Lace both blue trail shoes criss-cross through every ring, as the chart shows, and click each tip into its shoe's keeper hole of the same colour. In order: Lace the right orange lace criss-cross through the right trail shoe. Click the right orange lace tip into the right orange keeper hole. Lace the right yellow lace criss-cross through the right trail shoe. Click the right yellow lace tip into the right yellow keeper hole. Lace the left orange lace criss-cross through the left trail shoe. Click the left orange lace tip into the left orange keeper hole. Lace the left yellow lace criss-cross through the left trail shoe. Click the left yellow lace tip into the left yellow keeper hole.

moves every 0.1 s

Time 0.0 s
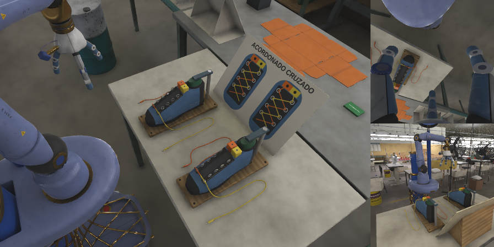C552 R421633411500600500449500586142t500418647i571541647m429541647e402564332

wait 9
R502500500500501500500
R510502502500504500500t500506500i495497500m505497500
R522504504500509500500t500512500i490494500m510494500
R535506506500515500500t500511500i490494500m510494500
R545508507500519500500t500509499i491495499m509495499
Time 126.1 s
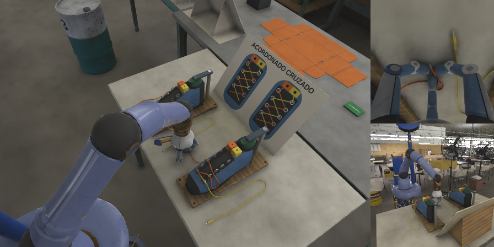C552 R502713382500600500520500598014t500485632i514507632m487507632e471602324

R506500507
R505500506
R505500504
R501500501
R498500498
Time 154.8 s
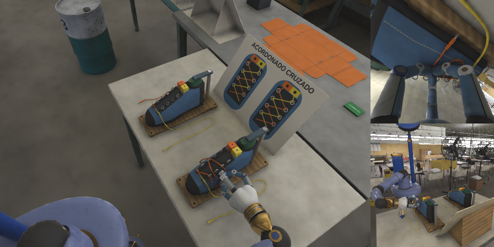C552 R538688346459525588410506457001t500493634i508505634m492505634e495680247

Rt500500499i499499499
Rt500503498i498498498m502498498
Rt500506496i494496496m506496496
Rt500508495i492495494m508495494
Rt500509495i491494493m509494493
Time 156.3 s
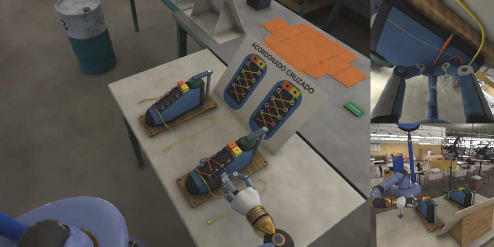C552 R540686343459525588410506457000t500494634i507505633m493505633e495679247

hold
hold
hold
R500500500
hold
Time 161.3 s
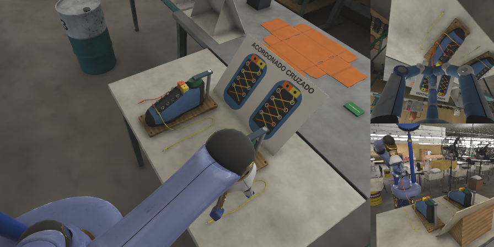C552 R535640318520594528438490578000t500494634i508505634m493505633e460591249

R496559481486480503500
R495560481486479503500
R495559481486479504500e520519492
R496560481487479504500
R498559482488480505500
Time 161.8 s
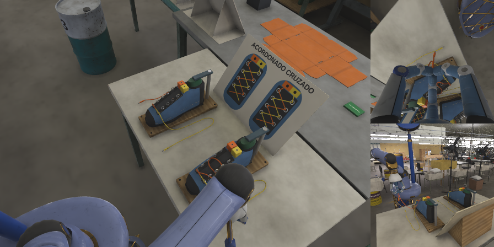C552 R532672308507599510414501551000t500494634i508505634m493505633e470600245

R500556484489482505500
R507548493492486504500
R515539502495491503500
R523531510e529524513
R527526515
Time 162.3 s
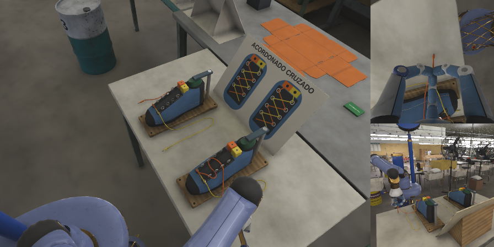C552 R539695307499600500406499534000t500494634i507505634m493505633e484612249

R528523516500500499500
R528522517
R527522516
R526521515
R526519515
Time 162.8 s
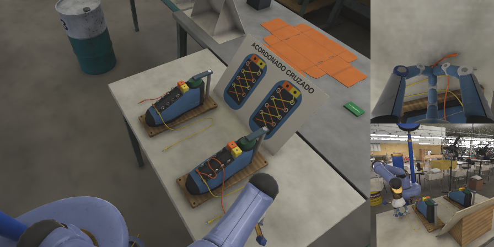C552 R553707315499600500406499533000t500494634i507505634m493505633e496624259

R525517514e515522519
R522513513e512519517
R518508510e509514515
R510503506
hold
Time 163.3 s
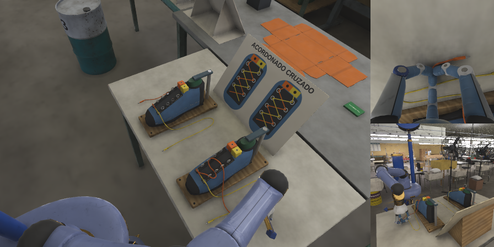C552 R561712320500600500406500534000t500494634i508505634m493505633e502632268

R501499500
hold
hold
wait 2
Rt500507495m508494494
Rt500502496i496497495m504497496
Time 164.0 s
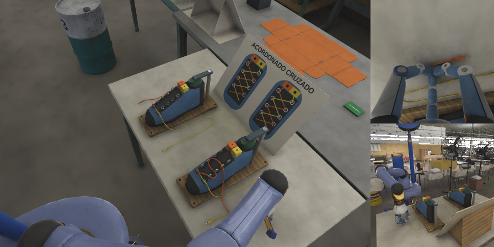C552 R562712320500600500406500534000t500494634i508505634m493505633e502632268

Rt500494498i503500498m497501498
Rt500491499i506502499m494503499
Rt500491500i506503500m494503500
Rt500495500
Rt500499500i501501500
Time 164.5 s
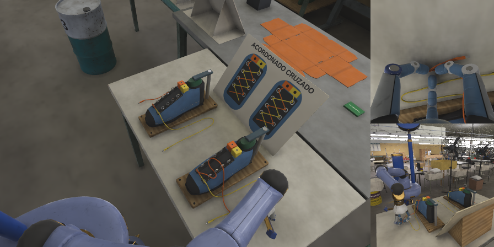C552 R562712320500600500406500534015t500484632i514508633m487508632e502632268

hold
R500497500
R500492500500501500500
R498487500500505500500
R495487498500513500500
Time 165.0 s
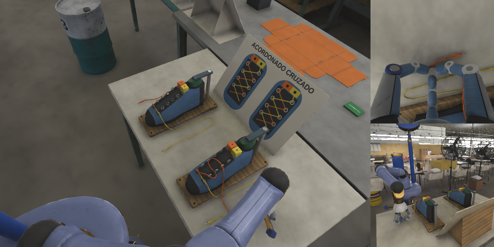C552 R561708320500600500408500539015t500484633i513508632m486508632e501631268

R493489497500521500500
R491491496500527500500
R490491496500530500500e493487494
R489491496500531500500e493487494
R490492496500528500500
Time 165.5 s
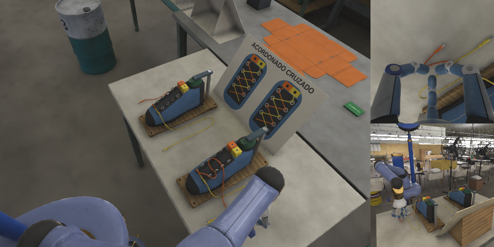C552 R556704318501600500438500579015t500484633i513508632m486508632e497623265

R491493497500523500500
R494496498500516501500
R497498499500508501500
hold
R500499500500500500500
hold
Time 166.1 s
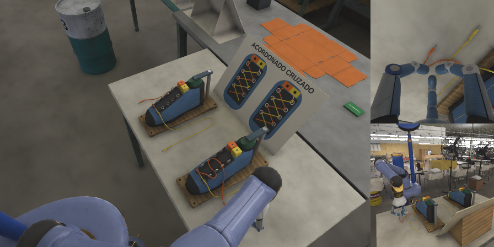C552 R554702318500600500455500589015t500484633i513508632m486508632e495619265

R500502499500501500500e499504500
R499508497500504500500e499506498
R498514494500507500500
R497517491500509500500
R497519491500509500500
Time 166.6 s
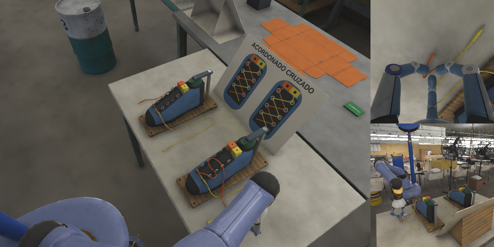C552 R553707315500600500462500593015t500484633i513508632m486508632e495621263

R498517493500507500500
R499512496
R499506498
hold
hold
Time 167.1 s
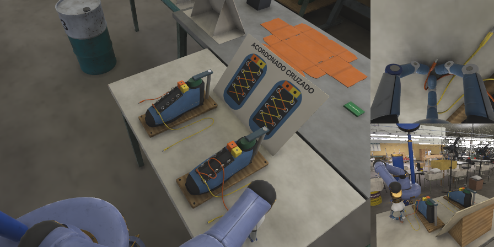C552 R553712313500600500468500595015t500484633i513508632m486508632e495622262

hold
R500500500
R500502500
R500503500
R500503500
R500500500
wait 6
Rt500503500i498499500m502499500
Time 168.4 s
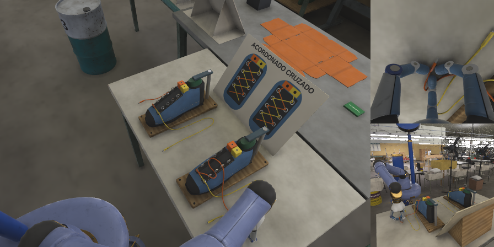C552 R553713313500600500468500595015t500485632i513508632m486508632e495623262

R500500499t500505500i496498500m504498500
Rt500505500
Rt500504500i496498500m504498500
Rt500504500i496497500m504498500
Rt500499500i501500500m504498500
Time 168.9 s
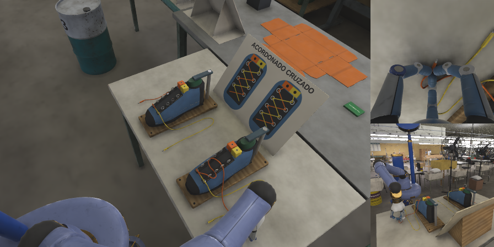C552 R553713313500600500468500595005t500490633i509506633m491506633e495623262

Rm504497500
Rm505497499
R499501500m504497500
Rm504497500
Rm504498500
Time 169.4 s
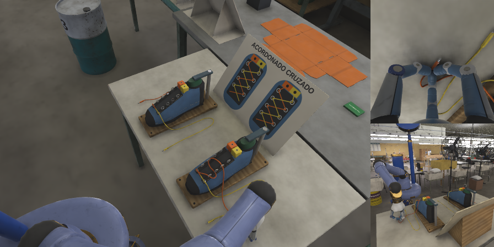C552 R553713313500600500468500595003t500489632i510506632m496502633e495623262

Ri499500500m501500500
R500501500t500503498i496498498m503499497
Rt500505497i493496496m505497495
Rt500506497i493496495m507496494
hold
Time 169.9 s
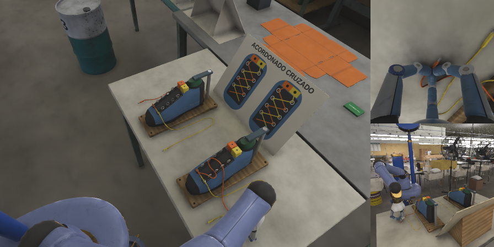C552 R553713313500600500468500595000t500489632i509505632m497502632e495623262

hold
Ri494497496
hold
R500498500i495497497m506496495
R500493500t500504498m506496496
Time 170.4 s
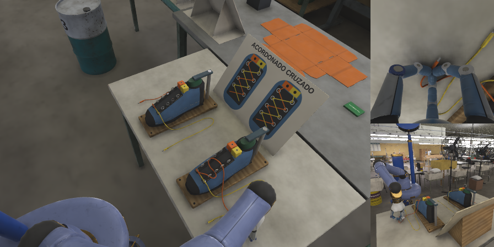C552 R553713313500600500468500595000t500490632i508505631m497502632e495623262

R500486500i496498498m505497496
R500480500t500503498i497499498m504497497
R500479500t500502499i498499499m503498498
R500487500
hold
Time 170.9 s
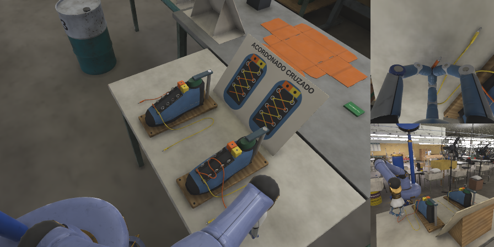C552 R552705313500600500468500595000t500490633i509505632m497502633e493619262

hold
hold
hold
R499488502500507498500
R497476505501514495500
R495463508502520493500e481472501
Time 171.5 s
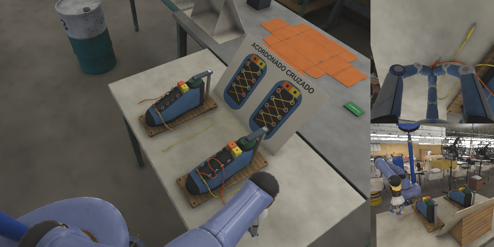C552 R552700314503600500477501597000t500490633i509505632m497502633e491614263

R494456510503525492500e477468503
R493453513504528491500e472464507
R491453517506530489500e468463511
R488457524508532487500e464462515
R484461530510533485500t500503498i497498498m504497497e460462521
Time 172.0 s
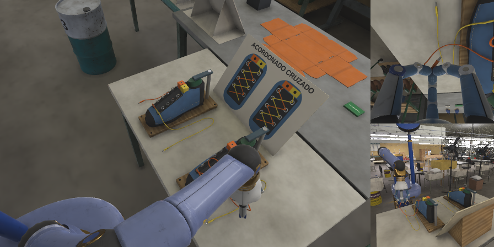C552 R548677322523597503527491596000t500490633i509505632m497502633e476596267

R481466537513533484500
R480470540515533483500
R479473541517531484500i496498498
R479473541519530484500
R481476538521528484500
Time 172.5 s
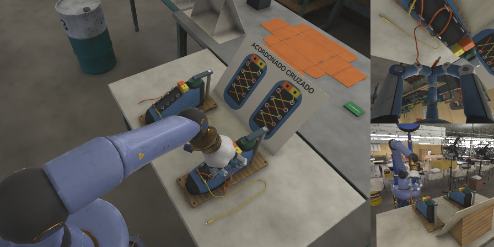C552 R539661343553585506566455560000t500490633i509505632m497502633e452580284

R484482534520524486500t500504498
R490499524516517489500
R497517514510511493500m505497497
R503529505505505497500
R506533500t500503498m504497497
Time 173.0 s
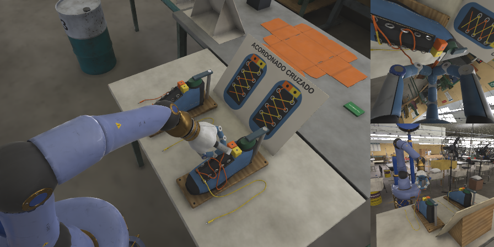C552 R535663354568573507569433527000t500490633i509505633m497502633e449579292

R506533497501500500500m505497496e523509501
R505528497t500504497
R502516498
R500505499
hold
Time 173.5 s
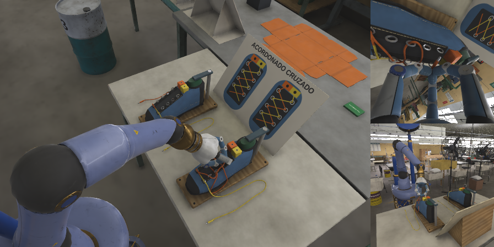C552 R537674353568573508569433527000t500490633i509505633m497502633e457582292

hold
hold
R500500500
R502501501498502500500
R503503502496504501500
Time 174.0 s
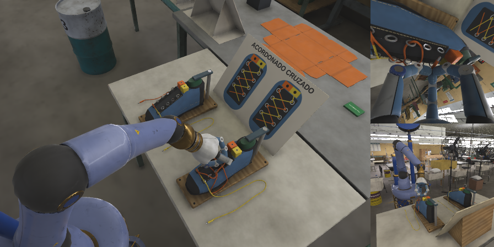C552 R538675353568573506570433527000t500490633i509505633m497502633e457583293

R503504503495504502500
R502504502496503501500
R501503501498502500500
R501503501499501500500
R501502501
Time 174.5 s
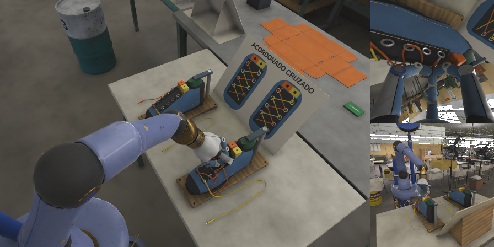C552 R539677353567574499572436527000t500490633i509505633m497502633e462585295

R500501502
R499501504
R499501505
R499501505
R499500504
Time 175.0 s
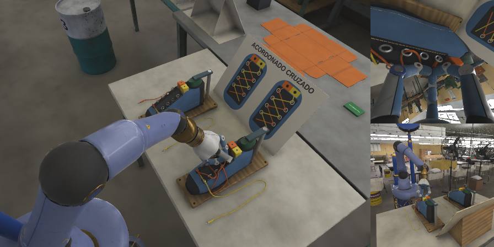C552 R538677356567574499572436527000t500490633i509505633m497502633e463586296

R499500504
R499500504
R499500504
R498499504
R498499504t500503498m504497497
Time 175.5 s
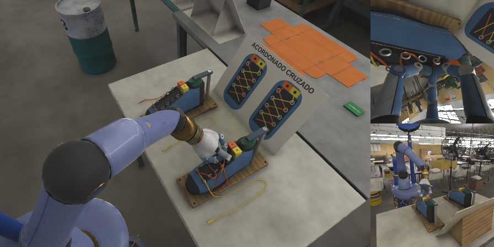C552 R538677357567574499572436527000t500490633i509505633m497502633e464587297

R498499505m505497496
R498499506t500504497i496498497
R500500501500500500500
hold
hold
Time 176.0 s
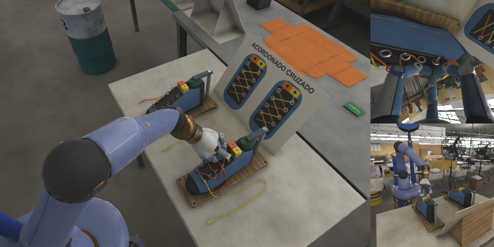C552 R537677357567574499572436527000t500490633i509505632m497502633e464587297

hold
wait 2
Rt500503498i497498498m504497497
hold
R499499501
R498499502i497499498
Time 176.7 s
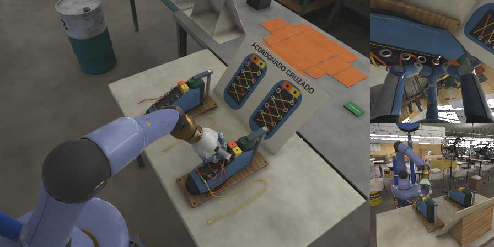C552 R537677358567574499572436527000t500490633i509505632m497502633e464587297

R498499503
R499500503
R499500503
hold
hold
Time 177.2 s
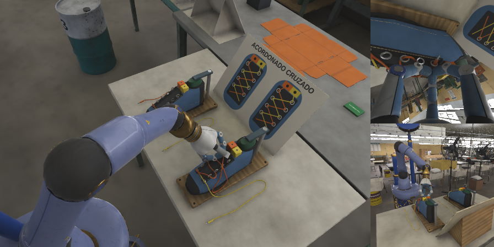C552 R537677359567574499572436527000t500490633i509505632m497502633e464587298

Rt500502499i498499499m501499498
Rt500499499i500500499m496502499
Rt500497499i502502500m492504499
Ri503502500m492504500
hold
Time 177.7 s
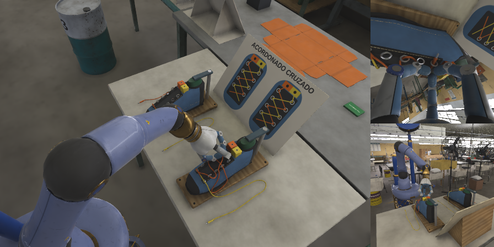C552 R537677359567574499572436527009t500487632i511507632m490506632e464587298

hold
Rm499501500
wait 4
R500500499
hold
hold
hold
R498495499
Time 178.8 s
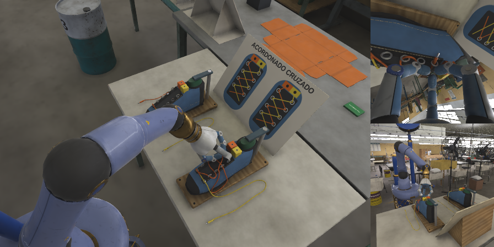C552 R537677359567574499572436527011t500487632i512507632m488507633e464587298

R495490498t500499500
R493486499499504500500
R492486502497510499500
R492491509494519497500
R491496514492527494500
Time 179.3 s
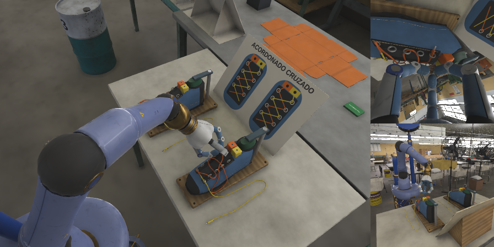C552 R533671359567573487574435519012t500486632i512507632m488507633e463587302

R491500519489532490500
R491501520487533486500
R492505520483530483500
R493508518481526482500
R495507515483520483500e495554559
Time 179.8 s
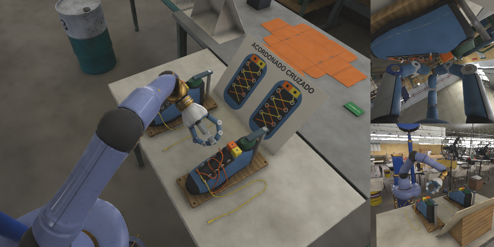C552 R529672367560549437562422499012t500486632i512507632m488507633e471610334

R496505510487513486500e489541544
R498502505492507492500
R499501502
R500500500499500499500
hold
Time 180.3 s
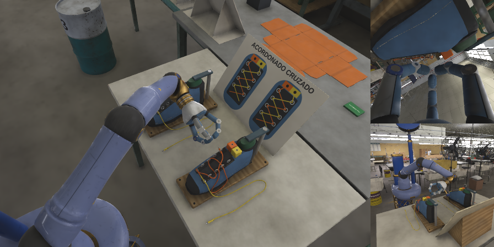C552 R528673369556533424552415502012t500486632i512507632m488507633e468621346

R502501499
R506508496e500501501
R511514492e499502503
R512515491e498502503
R511511491e497501502
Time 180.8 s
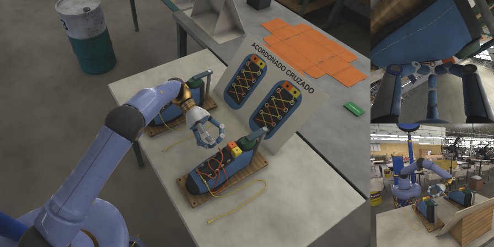C552 R532678367556532424552414502012t500486632i512507632m488507633e468622347

R508507491
R506503492
R503501495
R501500498
hold
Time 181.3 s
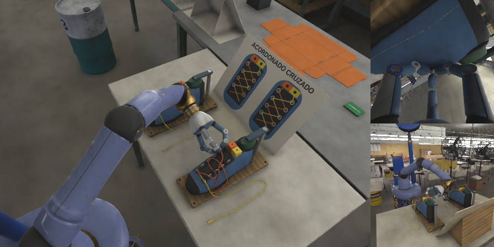C552 R534680364557532424552414502012t500486632i512507632m488507633e468622346

hold
Rt500505500i496497500m504497500
hold
Ri496498500m504497500
Rt500499500i499500500m505498500
Rm505498500
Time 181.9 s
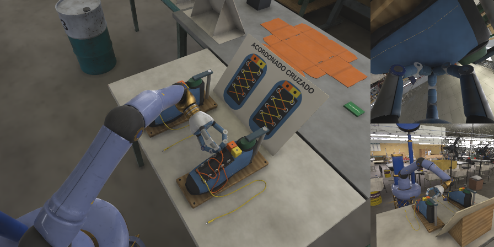C552 R534680364557532424552414502004t500489633i509506633m493504633e468622346

Rt500501500i498499499m501500499
Rt500504499i495497497m502498497
Rt500504498i494496496m503498496
Ri496497497m503498498
Rm502499499
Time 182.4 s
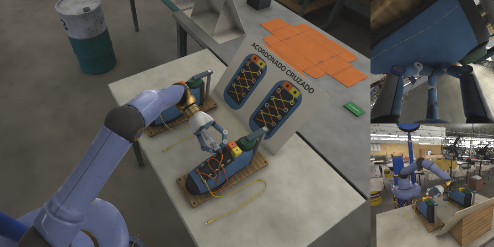C552 R534680364557532424552414502001t500490632i508505633m494503631e468622346

Rm503499498
Rt500504498i495496496m503498498
Rm504498497
R499500503
R496500509
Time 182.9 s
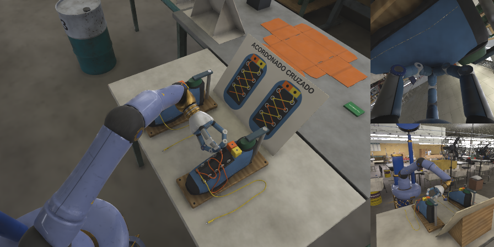C552 R534680365557532424552414502001t500491632i508505633m495503631e468622346

R492495515
R488487518t500502498m502499498e487502510
R483477520500499501500t500502499i497497497m501499499e482496510
R480469521500498503500e479491508
R481463517499494510500t500503498i496497497m502499498e480481500
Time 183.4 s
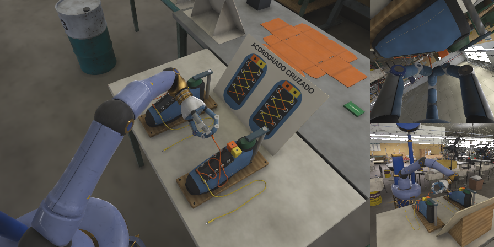C552 R526669375557535426555416503001t500491632i508505633m494503631e461621351

R485459511499489519500t500502499m502499499
R489457504499484526500t500502498
R492458499500481530500t500503498m503498498
R493458497499478530500i495496496
R493458497499475528500t500504498i494496496m504498497
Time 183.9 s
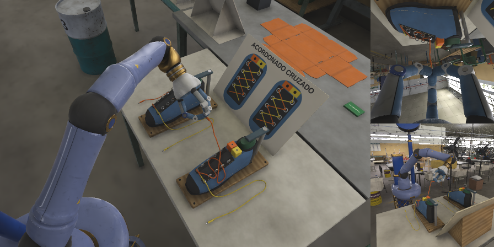C552 R521648377556561444582451529001t500491632i508505633m494503631e456603338

R493459497500472526500t500505497i493496495m505497496
R494459496501470525500i493495495
R494458496501469522500i493495494
R494458497501467519500
R493459497501466517500
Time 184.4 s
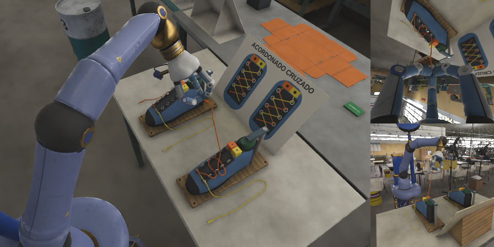C552 R517627376551583476566481573000t500491632i508505633m495503631e452588320

R493460496502465515500
R495465497503468511500
R496472497503475507500
R498482499502484504500
R499492500501493502500
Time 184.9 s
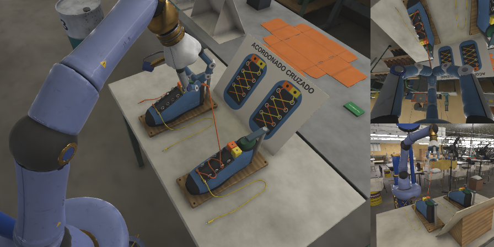C552 R514613375543590500531485594000t500491632i507505633m495503631e449583308

R500499500500498500500i494496495m504498497
Rt500503498i495496497m503498498
hold
R500500500i495496496
Rt500504497
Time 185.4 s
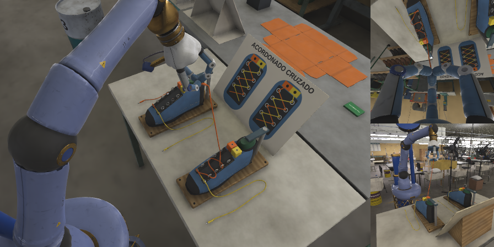C552 R514613375544590500530485594000t500491633i507505633m494503631e449583308

hold
hold
hold
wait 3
R503513502500498502500
R507529504500496503500
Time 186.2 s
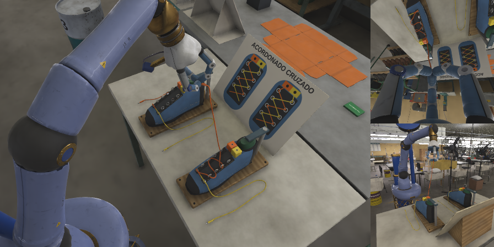C552 R515615376543590501530485594000t500491632i507505633m494503631e449583308

R512546506500494504500
R513558508500493504500i494496495m504498497e514504496
R515565509500492505500t500505497m505498497e518506498
R516567509501491505500t500505496i493495494m506497496e520509501
R516568509501490505500e523512504
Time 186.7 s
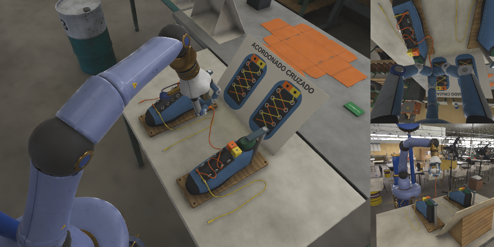C552 R521645380535594505519488597000t500491632i507505633m494503631e457585308

R516567509501491505500e526515505
R516567509502491504500e529518507
R515568510502491504500
R509568508502491504500
R501565505502493503500
